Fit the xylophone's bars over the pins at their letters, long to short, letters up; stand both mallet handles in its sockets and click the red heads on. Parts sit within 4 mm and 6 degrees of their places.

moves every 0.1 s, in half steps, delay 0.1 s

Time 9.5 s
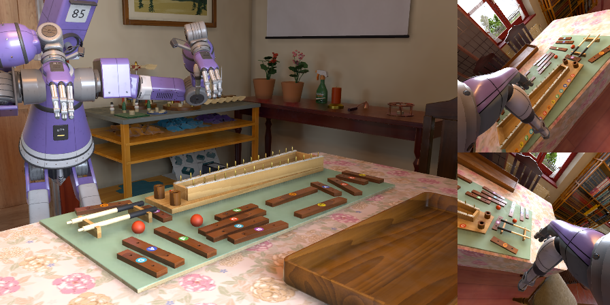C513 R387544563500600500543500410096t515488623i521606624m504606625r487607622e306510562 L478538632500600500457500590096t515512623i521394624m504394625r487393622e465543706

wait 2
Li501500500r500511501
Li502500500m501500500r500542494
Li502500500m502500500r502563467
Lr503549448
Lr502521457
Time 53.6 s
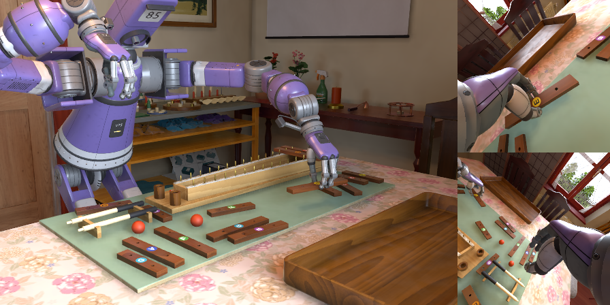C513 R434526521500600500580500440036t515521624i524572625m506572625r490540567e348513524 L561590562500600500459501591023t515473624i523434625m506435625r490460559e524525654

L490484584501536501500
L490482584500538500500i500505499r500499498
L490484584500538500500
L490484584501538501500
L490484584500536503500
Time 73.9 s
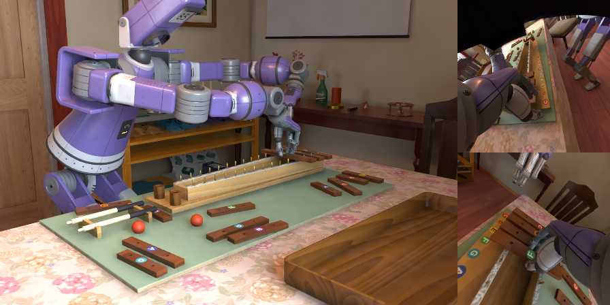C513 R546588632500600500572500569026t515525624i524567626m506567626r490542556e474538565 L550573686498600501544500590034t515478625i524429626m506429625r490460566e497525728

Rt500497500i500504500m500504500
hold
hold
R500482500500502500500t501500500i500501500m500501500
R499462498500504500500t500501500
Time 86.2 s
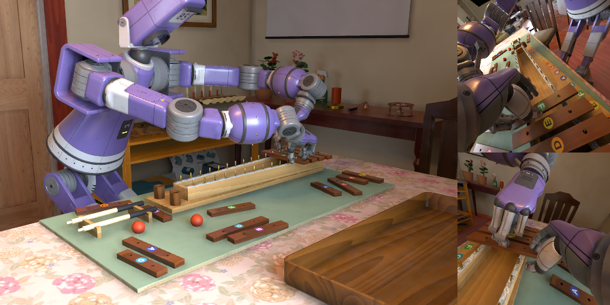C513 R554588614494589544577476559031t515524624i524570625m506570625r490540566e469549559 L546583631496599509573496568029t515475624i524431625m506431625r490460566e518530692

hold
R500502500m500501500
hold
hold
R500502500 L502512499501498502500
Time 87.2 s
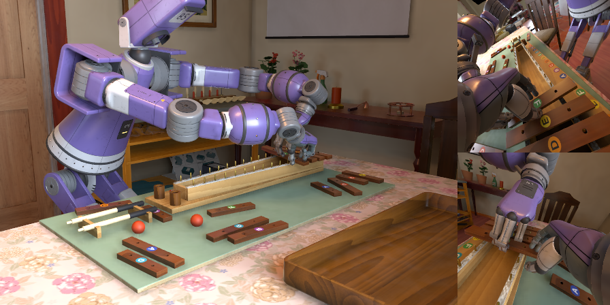C513 R554589614494590544577476559031t515524624i524570625m506571625r490540566e469549559 L546588631494599511572496569029t515475624i524431625m506431625r490460566e518532690

L500508500t500494500i500505500m500505500
Lm500505500
Lt499499500i500501500m500501500
Lt500494499i500502500m500502499
Lt500489497i499504499m500504498r500499498
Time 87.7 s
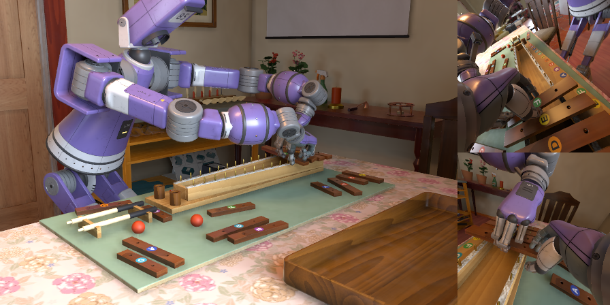C513 R554589614494590544577476559031t515524624i524570625m506571625r490540566e469549559 L546588631495599511572496569025t516473625i524433626m507433626r490460566e518532690

Lt500486496i499506498m500506497r500500497
Lt500488497i499505498m499505498r500500497
Lt500491498i500504499m499504499r500500497
R500504500m500500501 L499500498t500492498i500503499m500503499r500500497
Lt500493498i500502499m500502499r500500497
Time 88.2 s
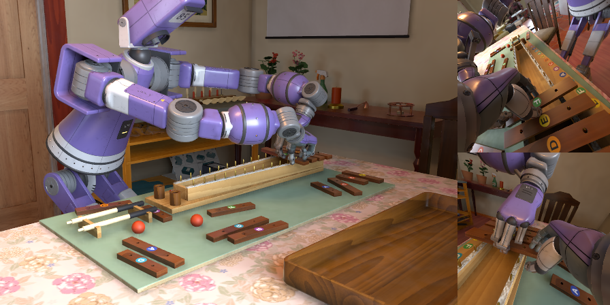C513 R554589614495590544577476559031t515524624i524570625m506570625r490540566e469549559 L546589631494599511572496569024t516473624i524434625m506434625r490460561e518533690

L499502498t500494499m500502500r500499498
Lt500494499i500501500m500501500
Lt500495499r500499500
hold
Lr500500501
Lt500493499
Rm500501501 Lt501488497i499504499m500504499
Lt501484496i499506499m500506498r500499499
Lr500499498
Rm499501501 Lr500499497
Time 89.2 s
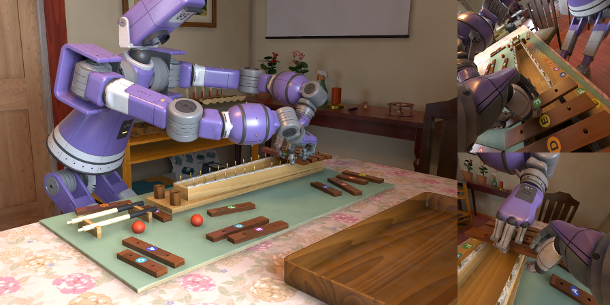C513 R554589614495589544577476559031t515524624i524570625m507570625r490540566e469549559 L546589631494599511572496569023t516473624i524434625m507435625r490458559e518533690

hold
Li499505498r500499498
R499504498
R501494488498506501500m500502500e500488482 L500500500
R503484474495514503500
R495480449494522505500 L500498500
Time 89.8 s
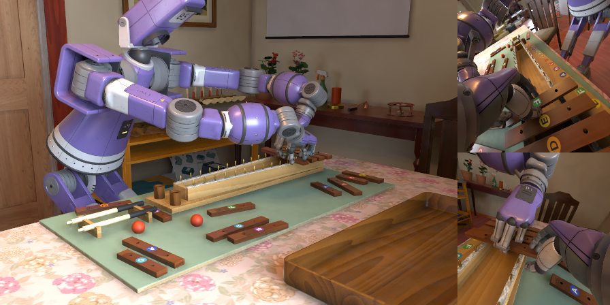C513 R554588612496590543579477557032t515524624i524570625m506571626r490540566e468547555 L546589631494599511572496569023t515472624i523434625m507434625r490457556e518533690

R482482428492528506500m500499500
R473488415492532506500 L500494500496500496500
R468492413492534506500 L499488503491500491500
R464496415493536508500e449462425 L498482505491500491500
R461500417491536509500 L499478503492500493500
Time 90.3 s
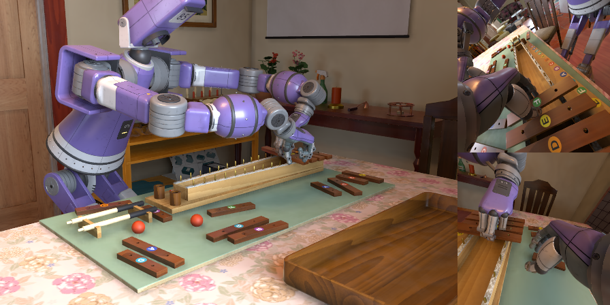C513 R549585592502593537593485533031t515524624i524570625m506571625r490540566e456540534 L546587631498600507572496569023t515472624i523434625m507434625r490457556e517532695

R457504419491534509500 L500476500
R455506420490534507500 L500474500
R454506418490536507500 L500482500
R456506421491534509500
R455506420491534509500e453484468
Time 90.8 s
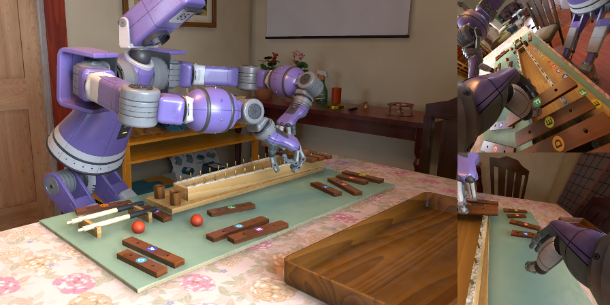C513 R537586569506596527600493502031t515524624i524570625m506570625r490540566e441534520 L546581631501600504572496569023t515472624i523434625m507434625r490457556e516530696

R456506421490534507500e452486471
R456506421490534507500e453490474
R456508421491534509500e455492478
R455506420491536509500e456490479 L500498500
R455508420490536507500 Le502490499
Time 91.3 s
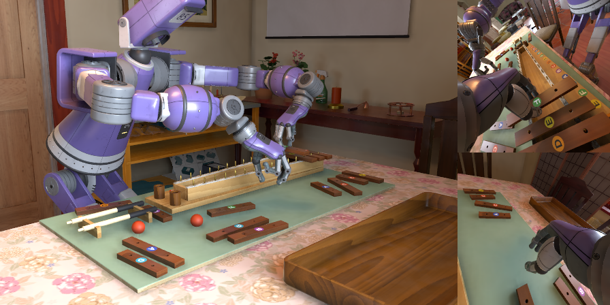C513 R525587547507598516595499470031t515524624i524570625m506570625r490540566e428531513 L546582631501600504572496569023t515472624i523434625m507434625r490457556e517530696

R456508421490534507500
R456506421490534507500
R454506418491536509500
R456506421491534509500
R461506426490532507500e477494494
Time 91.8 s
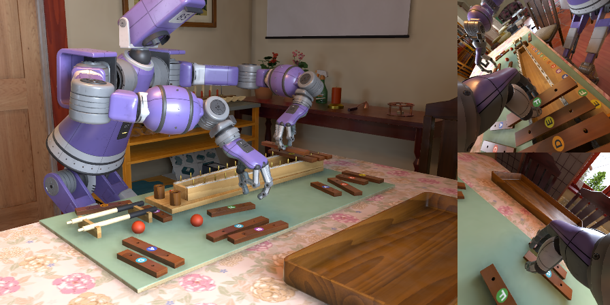C513 R512589524504600506580501440031t515524624i524570625m506570625r490540566e419531510 L546581631501600505572496569023t515472624i523434625m507434625r490457556e517529696

R464506433492528506500e479492495
R474504453494520505500
R481504467496514504500
R492502484498508501500
R497500495
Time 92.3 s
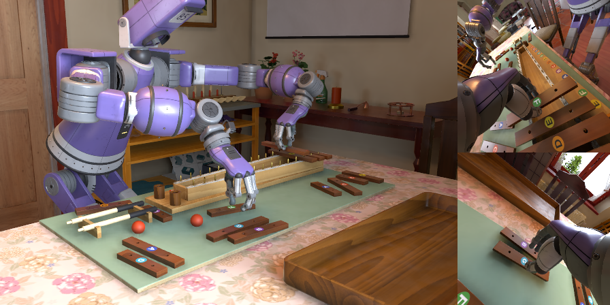C513 R505590510500600500566500425031t515524624i524570625m506570625r490540566e415530509 L546581631501600505572496569023t515472624i523434625m507434625r490457556e517529696

hold
hold
hold
L500500500500490500500
L500500500500480500500
L501500502500466500500
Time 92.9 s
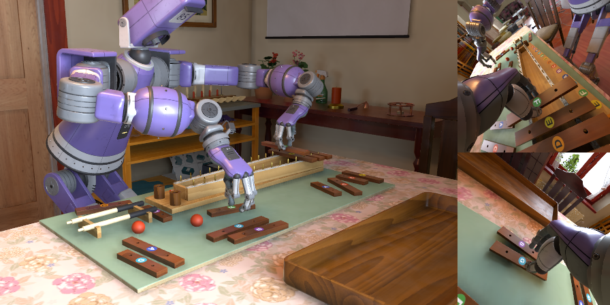C513 R504591510500600500566500425031t515524624i524570625m506570625r490540566e415530509 L546582631500600505568496573023t515472624i523434625m507434625r490457556e516529698

L503500501500456500500
L503500501500450500500
L501500502500448500500
L501498502498448501500
L501498502498448501500
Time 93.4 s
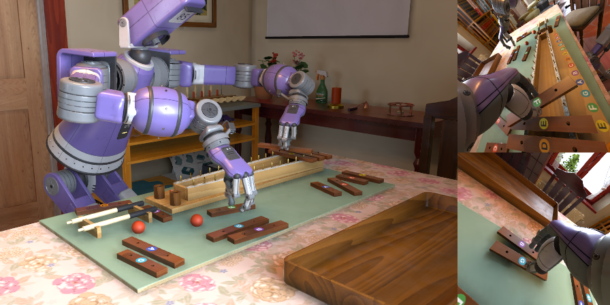C513 R504590510500600500566500425031t515524624i524570625m506570625r490540566e415530509 L547582632498600505532496595023t515472624i523434625m507434625r490457556e511529709

L501500502500446500500e479488538
L501500502500446500500
L501500502499448498500
L502500504500448500500
L499498503500448500500
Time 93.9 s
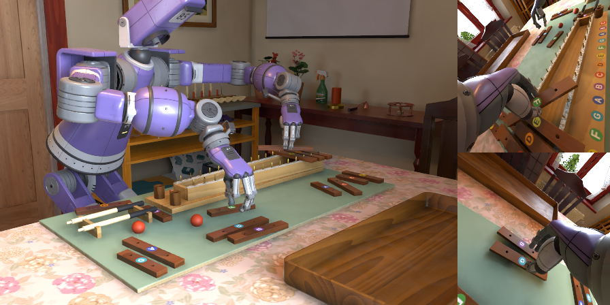C513 R504590510500600500566500425031t515524624i524570625m506570625r490540566e415530509 L547582632497600503482496598023t515472624i523434625m507434625r490457556e506527717

L499500503500446500500
L499500503500446500500t502486496i500506499m499507498
L501500502498446501500
L501500502498446501500e500492500
L499500503500446500500
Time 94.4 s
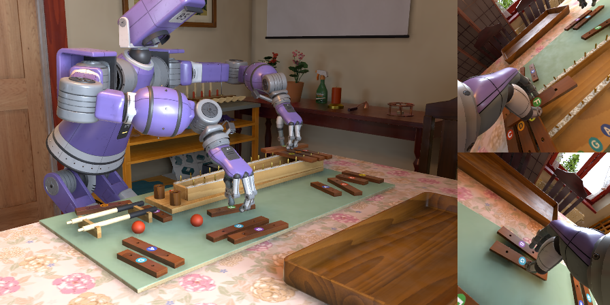C513 R504590510500600500566500425031t515524624i524570625m506570625r490540566e415530509 L547582633496600501437497578023t516472624i524433625m506434625r490457556e504526720

L498498501500446500500
L498500501500446500500
L498500501500446500500
L500498500500448500500
L498500501501448502500
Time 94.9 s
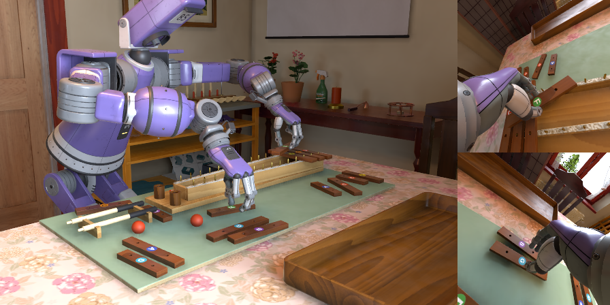C513 R504590510500600500566500425031t515524624i524570625m506570625r490540566e415530509 L547581633496600499407497538023t516472624i524433625m506434625r490457556e507526716

L498502501501448502500
L498500501500446500500e522496460
L498500501500446500500
L498502501500446500500
L498506501500448500500
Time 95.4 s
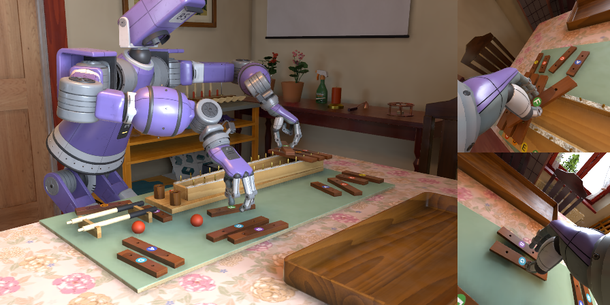C513 R504590510500600500566500425031t515524624i524570625m506570625r490540566e415530509 L546582633497600497401496489023t516472624i524433625m506434625r490457556e513526706

L497504499500446500500e521500452
L497506499501448502500
L498506501502450499500
L498506501502456499500
L497506499500466500500e509500473
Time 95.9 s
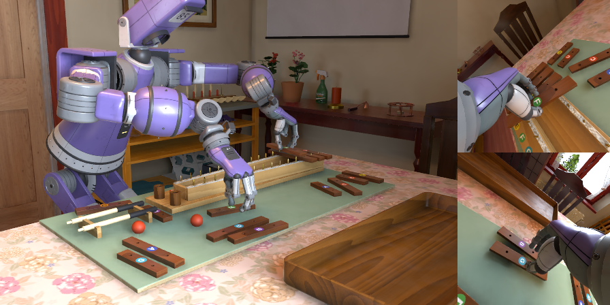C513 R504591510500600500566500425031t515524624i524570625m506570625r490540566e415530509 L546583633499600496417497444023t516472624i524433625m506434625r490457556e517528695

L499504498500478500500
L500502500500490500500e504490489
Le502486495
hold
L500498500500500500500
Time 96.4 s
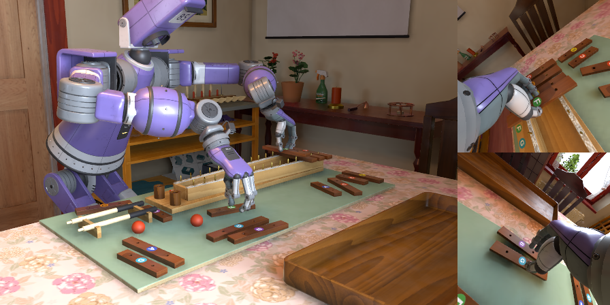C513 R504590510500600500566500425031t515524624i524570625m506570625r490540566e415530509 L546584633499600496426497433023t516472624i524433625m506434625r490457556e518526692

hold
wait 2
L497502499t500487496i499507498m500507497
L494504496500502500500
L494506496
L497508499
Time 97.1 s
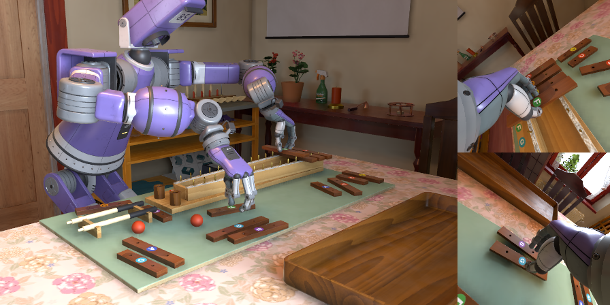C513 R504590510500600500566500425031t515524624i524570625m506570625r490540566e415530509 L545585633499600496425497433023t516472624i524434625m506434625r490457556e518526692

L498512501
L500512500
L500510500
hold
hold
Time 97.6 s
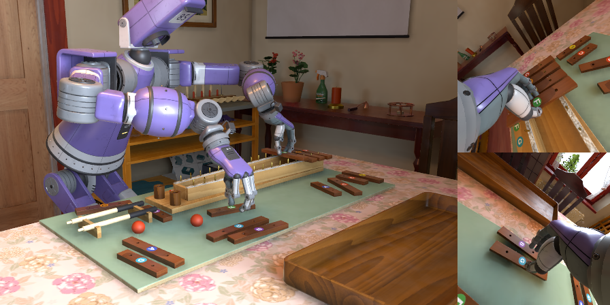C513 R504590510500600500566500425031t515524624i524570625m506570625r490540566e415530509 L545587633499600496425497434023t516472624i524434625m506434625r490457556e518527692

L500500500t500487497i499505499m499506498
L500502500t500494499i500502499m500503499
Lt500501500i501500500m501500500
Lt500501500i500499500m500499500
Lt500501500i500498500m500498500
Lt500502500i500497500m500498500
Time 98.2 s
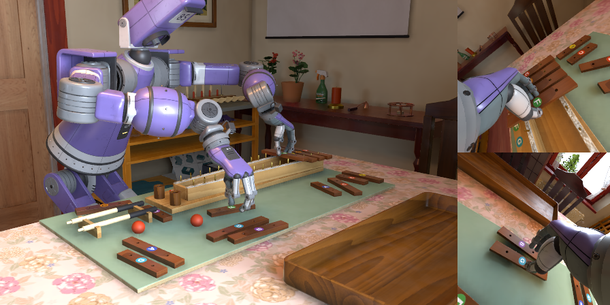C513 R504590510500600500566500425031t515524624i524570625m506570625r490540566e415530509 L545587633499600496425497434026t516474624i524432625m506433625r490457556e518527692

Lt500503500i500497500m500497500r500501503
Lm500497500r500502506
R500502500t500498500i500502500m500502500 Lt499502500r500503507
R500516500 Lr500502506
R499532503498500501500 Lr500501504
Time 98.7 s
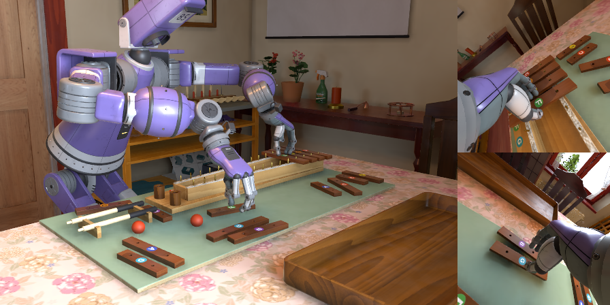C513 R504592510500600500566500425034t515522624i524571625m506572626r490540566e415531509 L545587633499600496425497434033t515477624i524429625m507429625r490460563e518527692

R499542503
R499546503
R501538502 Lr500500501
R498528501e505504502
R494518505
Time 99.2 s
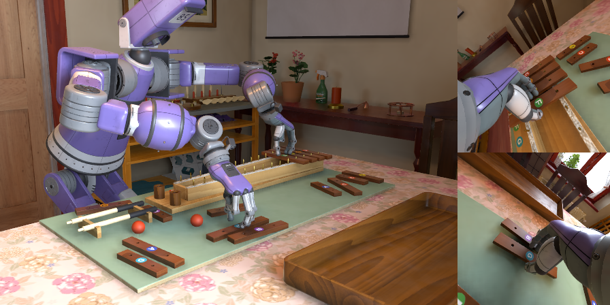C513 R504602510500600499566500425035t515522624i524572625m506572626r490540566e417534510 L545587633499600496425497434033t515477624i524429625m507429625r490460566e518527692

R490506512
R486502516
R486500516
R492500511
hold
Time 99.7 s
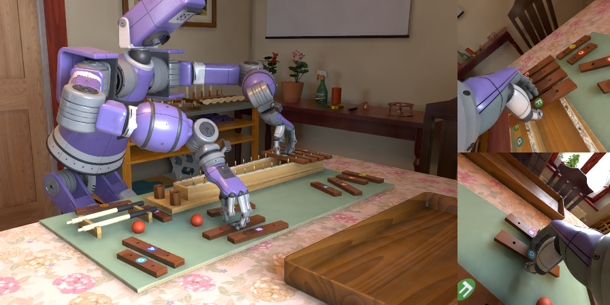C513 R501603514500600499566499425036t515522624i524572625m506573626r490540566e415534510 L545587633499600496425497434033t515477624i524429625m507429625r490460566e518527692

hold
R498500501
hold
R500500500
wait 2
R502506495500502500500t500503500i500497500m500497500
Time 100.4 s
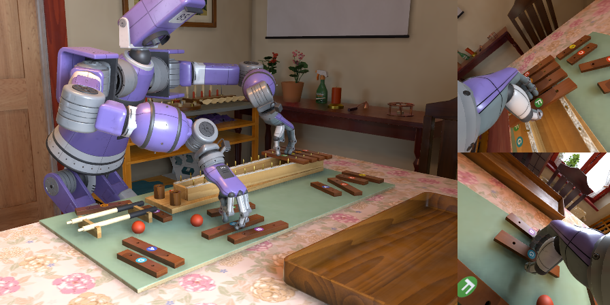C513 R501603514500600499566500425035t515522624i524572625m506573626r490540566e415535510 L545587633499600496425497434033t515477624i524429625m507429625r490460566e518527692

R502510490t500506500i500495500m500495500
R500508491i500495500m500495500
Rt500505500i500495500m500494500
Rt500505500i500495500m500494500
R500500500t500502499i500499499m500499499
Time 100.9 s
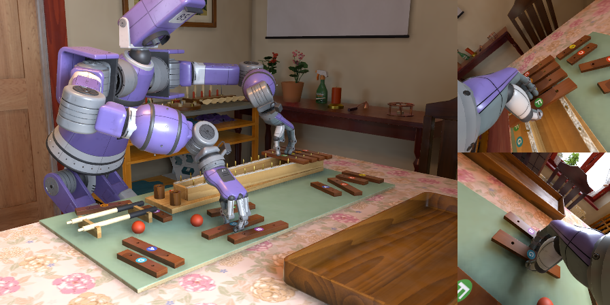C513 R501604512500600499565500424025t515526625i524567626m506567626r490540566e415535510 L545587633499600496425497434033t515477624i524429625m507429625r490460566e518527692

Rt500507498i500498499m500498498r500500499
Rt501511497i499496499m500496498r500500497
Rt501512497i499495499m500495498
Ri499494498m500494498r500500497
Rr500500497
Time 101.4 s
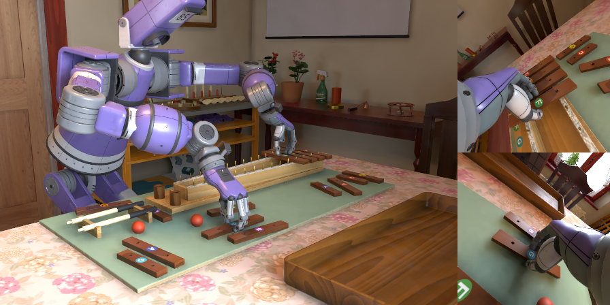C513 R501604512500600499565500424023t515528624i524566625m506567625r490540563e415535510 L545587633499600496425497434033t515477624i524429625m507429625r490460566e518527692

Rr500500497
Rr500500497
R500496500 L500498500t500501500i500498500m500499500
R500480500502498499500r500501497 L500484500
R502458504502494499500 L500468500500504500500t500501500
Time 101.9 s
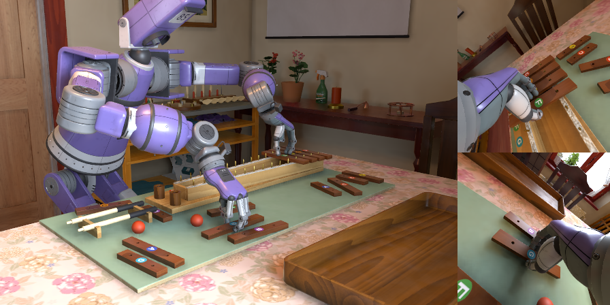C513 R501604513500600500565500424023t515528624i524566625m506566625r490540559e415535509 L545587633499600496425497434034t515478624i524428625m507428625r490460566e518527692

R511436517500482500500 L500458504500516500500
R520428535498470501500r500501499 L500458513502526499500
R537440560500464500500e521472503 L505462527502532499500
R548462581500462500500e542478508 L504472538502534499500
R555482591501460502500i500495499r500502499 L505484547500536500500
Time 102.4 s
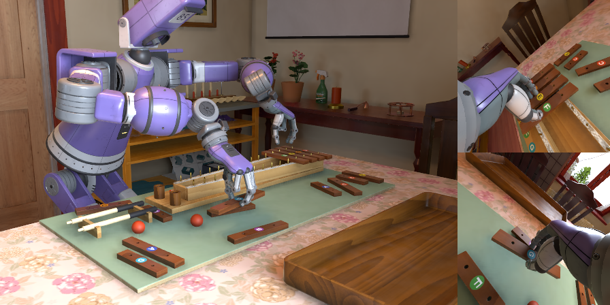C513 R507588522500600500581500441023t515528624i524566625m506566625r490542556e418528510 L545577637499600497414498450035t515478624i524428625m507428625r490460566e514522703

R556490593500460500500 L505492551500536500500e461494573
R553492592500462500500 L505494551502536499500
R552492595500462500500 L505496551502536499500
R551494597502462499500 L506498553502536499500
R549490598502462499500 L506494553500534500500
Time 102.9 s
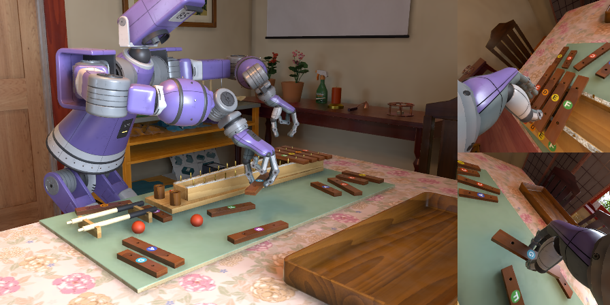C513 R522586548500600499597500474023t515528624i524566625m506566625r490544556e435528516 L546575651499600499402499482035t515478624i524428625m507428625r490460566e502522722

R542492597500462500500e559496533 L504494552500534500500
R538492602499460498500e556492535 L504496552502536499500
R531490603501462497500e556496539 L506496553502536499500
R529490606502462499500e556496546 L506494553500536500500
R522492603500462500500 L505496547499532498500
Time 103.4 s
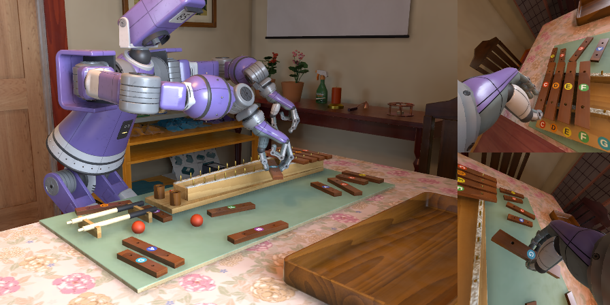C513 R532583575500600500599500510023t515528624i524566625m506566625r490544556e451527527 L548573665499600500401499515035t515478624i524427625m507428625r490460566e486525737

R521490604500462500500 L505496540501528497500
R517494606500462500500 L503498532502522499500
R515492606502462499500e545500554 L501498520500514500500
R513492606502462499500e546498560 L501500511
R512492604500462500500e544500565 L501500502500502500500
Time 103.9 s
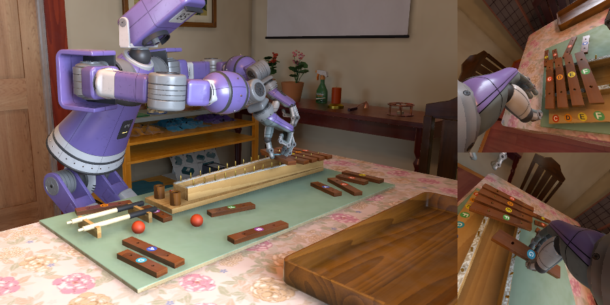C513 R537581604500600500589500545023t515528624i524566625m506566625r490544556e464527542 L549572673500600500406500535035t515478624i524427625m507428625r490460566e479525741

R510496596499466498500e539506565
R509502580502472499500e527510554 L500500500
R506516548502480499500
R502526521500486500500
R501520506
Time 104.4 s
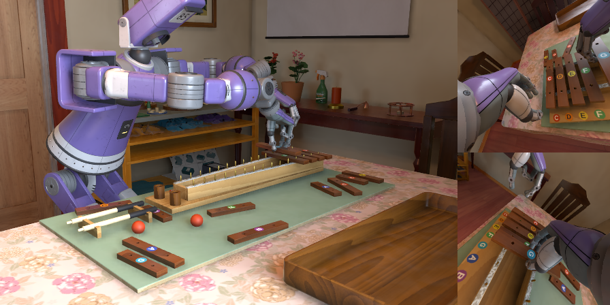C513 R539583624500600500574500567023t515528624i524566625m506566625r490544556e471530554 L549572674500600500406500535035t515478624i524427625m507428625r490460566e479525741

hold
R500502500
hold
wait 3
R497500499
R496502500
